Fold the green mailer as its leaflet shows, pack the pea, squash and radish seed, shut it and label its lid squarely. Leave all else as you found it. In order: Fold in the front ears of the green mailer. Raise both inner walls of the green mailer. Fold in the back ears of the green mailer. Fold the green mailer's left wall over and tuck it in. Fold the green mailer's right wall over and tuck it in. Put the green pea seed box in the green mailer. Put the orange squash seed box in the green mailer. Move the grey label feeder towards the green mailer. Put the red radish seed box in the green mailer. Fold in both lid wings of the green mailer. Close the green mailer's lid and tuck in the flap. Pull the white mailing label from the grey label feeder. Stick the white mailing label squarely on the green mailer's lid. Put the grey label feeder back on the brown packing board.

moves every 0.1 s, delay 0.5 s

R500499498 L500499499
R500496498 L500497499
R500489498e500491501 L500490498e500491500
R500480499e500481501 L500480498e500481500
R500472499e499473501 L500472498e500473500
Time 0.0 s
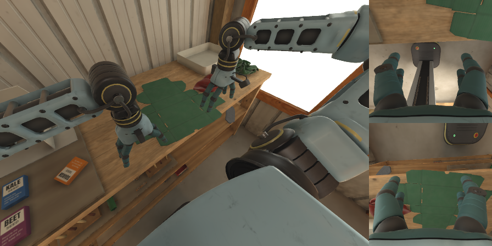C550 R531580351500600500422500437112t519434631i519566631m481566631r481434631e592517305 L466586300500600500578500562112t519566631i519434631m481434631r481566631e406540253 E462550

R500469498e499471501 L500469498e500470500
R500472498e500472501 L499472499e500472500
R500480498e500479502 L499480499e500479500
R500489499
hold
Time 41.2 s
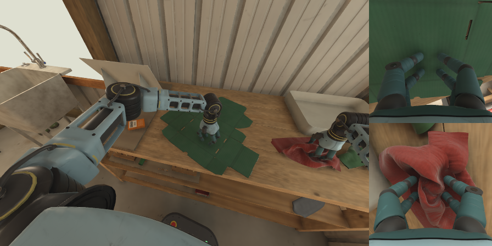C547 R655630328522597507458516411050t518467631i519533631m481533631r481467631e607569258 L528631344507600495576491435025t519520631i519479631m481480631r481520631e452558327 E522548

Rm500506501
hold
Li500501500
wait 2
R498499499m500505501 L498506499t500501500i500499501m500489503r500501500
R496486498 L498495499
R493471496 L497482499
R486456495500498500500m500500501 L491472502498500498500m500489502
R478450491501496501500t500506500i500494500m500495500r500506500 L484466504498500496500i500500499m500498500
R463457488503489502500t500512500i500488500m500489499r500512500 L474470506496499495500m500506498
R449468485505482504500m500488499 L467478509495499494500m500508498
R437482484506476505500t500505500i500495500m500488500r500506500 L461486512494498494500m500507498
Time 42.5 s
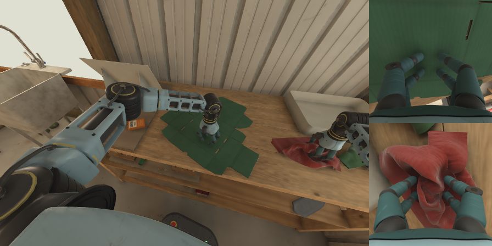C547 R654629328522597507458516411050t518467631i519533631m481537632r481467631e608568255 L527631343507600494576491435026t519521631i519479632m481477632r481521631e451558327 E522548

R430492483507473506500t500502500i500497500m500495500r500503500 L459492513494498493500
R426498482507471507500i500499500 L457494513494498493500
R424500482507470507500t500505499i500494498m500495498r500507498 L457495513494498493500
R424501482508469508500t500501500i500499500m500497500r500501500 L457495513494498493500
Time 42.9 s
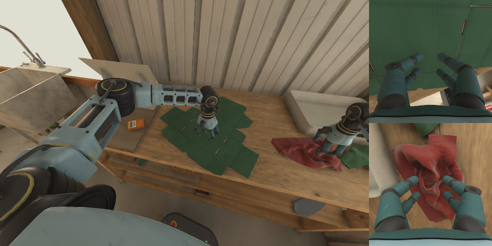C547 R646614325521597511466518408031t518477631i519524631m481529631r481476631e615566245 L522621345512599491576485436026t519521631i519479631m481475632r481521631e443554327 E522548

R424501483508469508500m500498500r500499500 L457496513494498493500
R425502483508469508500 L457496513494498493500e467500489
R425502483508469507500t500499500 L457496513494498493500
R425502483508469507500 L458496513494498493500
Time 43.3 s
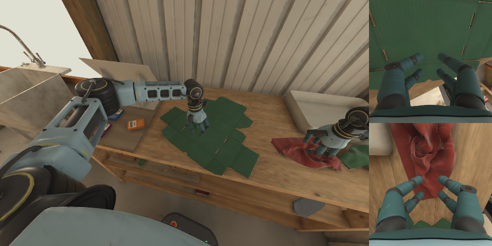C548 R628612321513597522488523403027t518479631i519522631m481524631r481479631e619568232 L511619348518597486575477439026t519521631i519479631m481478631r481521631e429555325 E522548

R425502483508469507500 L458496513494498493500
R425501484508469507500 L458496513495498493500
R425501484508469507500 L457496513495498493500
R425502484508469507500 L458495512495498493500
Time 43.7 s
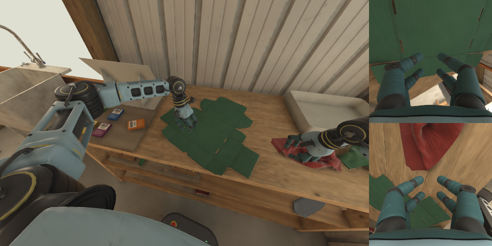C547 R602613316496595532520532408025t518479631i519520631m481521631r481479631e621569224 L497617353527594480574466442026t519521631i519479631m481479631r481521631e418555322 E522548

R426502484508470507500 L458495512494498493500
R429502485508471507500 L460495511494498493500
R435501486507473507500 L464496511495499494500
R450501489506479506500 L472497508496499495500
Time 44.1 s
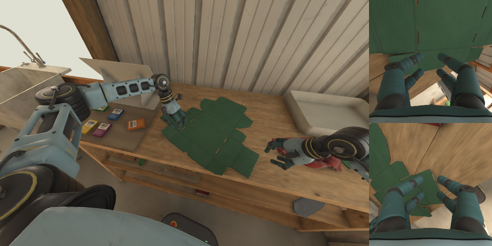C547 R583613312481592536543540419025t518479631i519521631m481521631r481479631e621570221 L486616356534591475573458446026t519521631i519479631m481479631r481521631e410556318 E522548

R466500492504486504500 L481498505
hold
L496499500
hold
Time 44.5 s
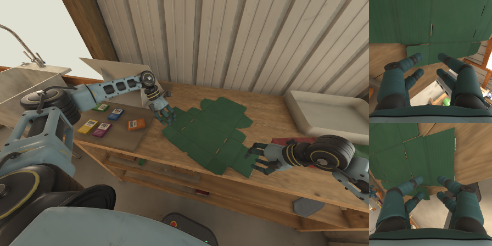C547 R558614307463586534564550442025t518479631i519521631m481521631r481479631e619574224 L473614360542586470570449450026t519521631i519479631m481479631r481521631e406557314 E522548

R499500499
hold
hold
hold
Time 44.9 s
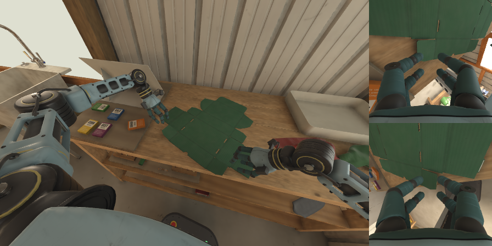C548 R550614305456584532569554452025t518479631i519521631m481521631r481479631e618577226 L468614362544584469569446452026t519521631i519479631m481479631r481521631e404557314 E522548

hold
R501500498
L501500498
R502500497
R501500498
hold
L500499499
hold
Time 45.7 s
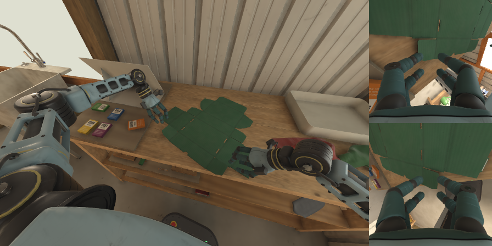C547 R549614305456584532569555452025t518479631i519521631m481521631r481479631e618577226 L468614362544584469569446452026t519521631i519479631m481479631r481521631e404557314 E522548

hold
B498504496
B494514486
B489524475
B488527472
B491519481
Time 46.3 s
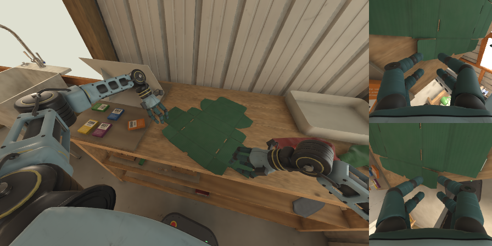C547 R550614305456584532569555452025t518479631i519521631m481521631r481479631e618577225 L468614362544584469569446452026t519521631i519479631m481479631r481521631e404557314 E522548

hold
hold
hold
hold
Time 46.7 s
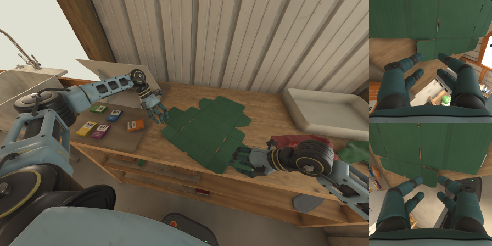C548 R549614304455584532568555452025t518479631i519521631m481521631r481479631e616577224 L467614362544584469569446452026t519521631i519479631m481479631r481521631e402557314 E522548

hold
hold
R499499499
hold
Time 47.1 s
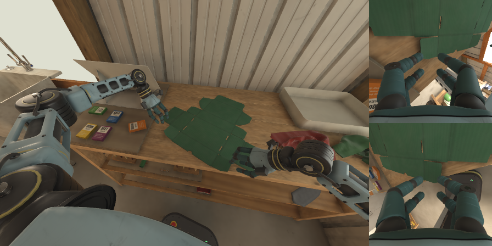C548 R550614305456584532569554452025t518479631i519521631m481521631r481479631e619577225 L469614362544584469569446452026t519521631i519479631m481479631r481521631e405557314 E522548

hold
hold
hold
R499502499 L499502499
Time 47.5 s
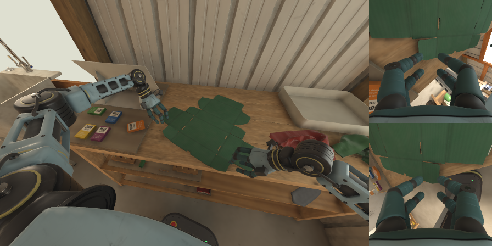C547 R550614305456584532569554452025t518479631i519521631m481521631r481479631e619577225 L468614362544584469569446452026t519521631i519479631m481479631r481521631e405557314 E522548

R499515500 L499514501
R498531501 L500528503500501500500
R494543504 L504540500
R490545507 L509543496
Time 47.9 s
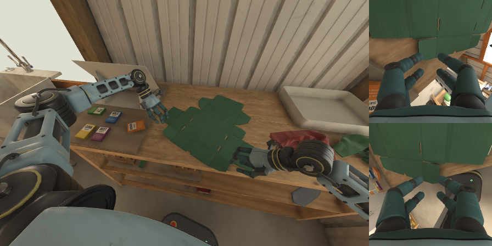C547 R550614305456584532569555452025t518479631i519521631m481521631r481479631e618577225 L468614362544584469569446452026t519521631i519479631m481479631r481521631e404557314 E522548

R487535508 L511534492
R487521507 L512521491
R489509506 L510509491
R491500505 L509501492
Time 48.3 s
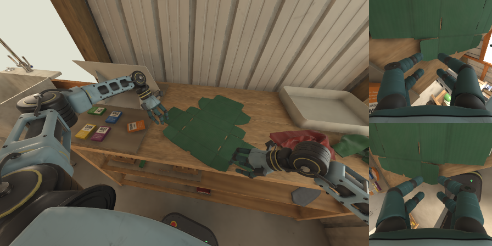C547 R549619305456584532569554452025t518479631i519521631m481521631r481479631e617579225 L468619363544584468569446452026t519521631i519479631m481479631r481521631e406559315 E522548

R493491504 L507492493
R493483504 L507484494
R493479504 L507480494
R493479504 L507479494i500501500
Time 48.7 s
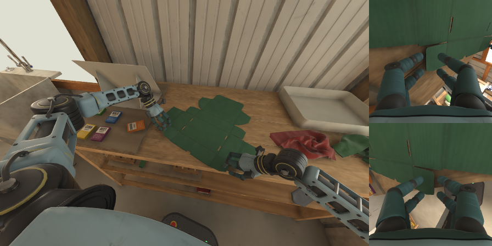C548 R546629307455584531568555452025t518479631i519521631m481521631r481479631e614584228 L471629361544584468568446451026t519521631i519479631m481479631r481521631e408562315 E522548

R494483503 L506484494
R496488502 L505489496
R497493501 L503493497
hold
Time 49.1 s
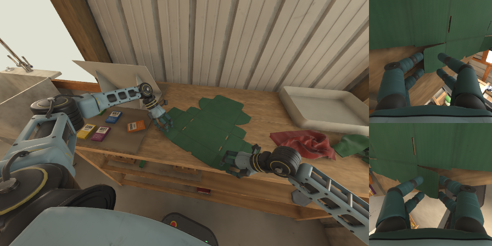C548 R543626309456584532569554452026t518479631i519521631m481521631r481479631e614584231 L473626359544584469569446451027t519521631i519478631m481478631r481521631e407561315 E522548

hold
hold
hold
L521492499501500501500
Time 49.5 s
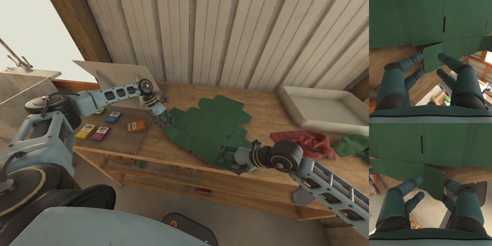C548 R541622310456584532569555452026t518479631i519522631m481521631r481479631e613584233 L475622358544584469569446451026t519521631i519478631m481478631r481521631e406560314 E522548

L542485499503500503500
L562486501506500508500e538492522
L571493502510499514500
L576500503513498518500
Ri500499499 L576505503515498520500
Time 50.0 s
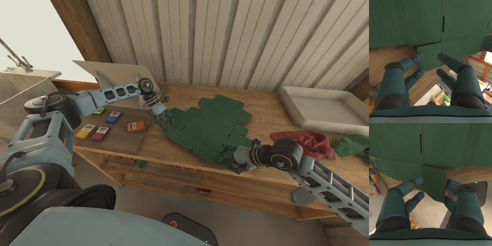C548 R541622311456584532568555452026t518479631i519522631m481521631r481479631e613584234 L475622358544584468569446451026t519521631i519479631m481479631r481521631e407560315 E522548

L574510503516498520500
L568515503515498519500
Ri500499500 L551523502512499514500
L530530501
